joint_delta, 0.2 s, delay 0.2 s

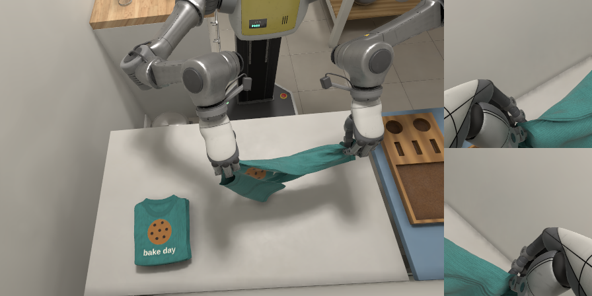R joints 78 51 -42 95 63 -92 46, 748 -212 335, -1 0 -100, 99 10 -1, 0, tips 19 50 131, 25 61 135, 7 57 134, -11 54 132. L joints 102 54 -86 106 71 -76 84, 712 113 281, -1 0 -100, -99 -11 1, 0, tips 19 -52 131, 27 -63 136, 6 -61 134, -11 -56 131. Torso joints 650. Base. Camera 1007 -203 938, -45 -3 -89, 9 99 -8

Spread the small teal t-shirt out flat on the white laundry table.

R530434458404445519527500t504534479i495475488m499490495r500501500 L437462483368468607380500t504467479i493527487m499512494 B500500500
